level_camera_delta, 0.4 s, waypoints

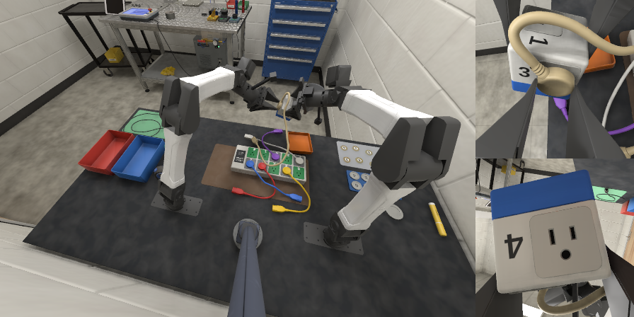R 213 440 560, -79 39 47, -32 38 -87, 71. L 164 431 561, 80 60 -1, -30 40 -87, 33. Camera 633, 0 83 56, 100 0 0

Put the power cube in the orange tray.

R498499499500499501492 L502493498500501498527
